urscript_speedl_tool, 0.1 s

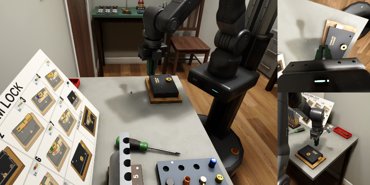R 66 392 700, 0 100 0, 91 0 41, 8. Base. Camera 489, 2 58 81, 100 -3 0

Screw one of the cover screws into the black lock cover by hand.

speedl(in_tool([-0.011, 0.154, 0.002, 0.01, -0.01, -2.01]), a=5)
rq_move(243)
set_base([0.000, 0.000, 0.00])
